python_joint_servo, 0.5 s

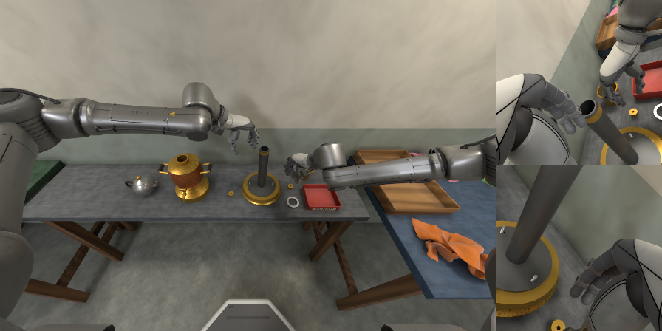R joints 71 64 -101 116 28 -38 76, 620 -193 113, 0 0 -100, 90 44 0, 36, tips 14 25 134, 25 77 136, 6 77 135, -11 78 131. L joints 81 53 -80 118 68 -42 35, 614 11 280, 1 -9 -100, -54 84 -8, 51, tips 13 -17 134, 25 -84 135, 7 -85 135, -12 -85 131. Torso joints 704. Base. Head 0 46. Camera 136 0 683, 69 0 -72, 0 -100 0
right.servo_j([1.233, 1.117, -1.761, 2.019, 0.493, -0.668, 1.319])
right.gripper.move(0.036)
right.move_thumb(0.014, 0.025, 0.134)
right.move_index(0.025, 0.077, 0.136)
right.move_middle(0.006, 0.077, 0.135)
right.move_ring(-0.011, 0.078, 0.131)
left.servo_j([1.417, 0.933, -1.392, 2.054, 1.190, -0.741, 0.603])
left.gripper.move(0.051)
left.move_thumb(0.013, -0.017, 0.134)
left.move_index(0.025, -0.084, 0.135)
left.move_middle(0.007, -0.085, 0.135)
left.move_ring(-0.012, -0.085, 0.131)
torso.move(0.704)
base.move(0.000, 0.000, 0.000)
head.move(0.000, 0.800)

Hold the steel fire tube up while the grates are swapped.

right.servo_j([1.232, 1.117, -1.760, 2.022, 0.491, -0.671, 1.321])
right.move_thumb(0.015, 0.025, 0.134)
left.servo_j([1.512, 0.767, -1.408, 1.879, 1.374, -0.703, 0.334])
left.gripper.move(0.052)
left.move_index(0.025, -0.085, 0.135)
left.move_ring(-0.011, -0.085, 0.131)
